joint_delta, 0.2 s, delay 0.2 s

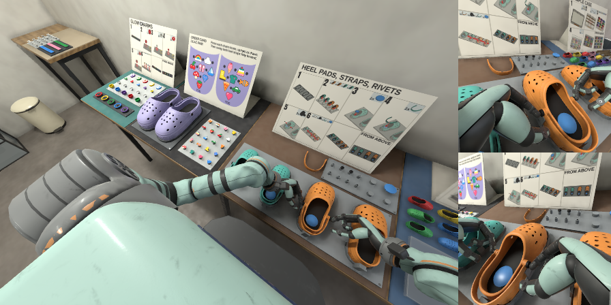R joints 44 75 -82 121 54 -12 89, 337 -151 48, -30 74 -61, 95 15 -29, 11, tips 12 22 105, 13 55 105, 6 37 62. L joints 12 19 -37 115 56 -72 81, 337 -36 48, -32 -74 -59, -94 16 30, 10, tips 13 -23 104, 13 -54 105, 6 -37 62. Torso joints 290. Base. Camera 93 42 594, 43 35 -83, 57 -82 -5

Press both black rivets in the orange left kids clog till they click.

R500497500499500501499501t500500500i500503501m500500500 L501498498497500503498501t500500500i500497500m500500500 B500500500
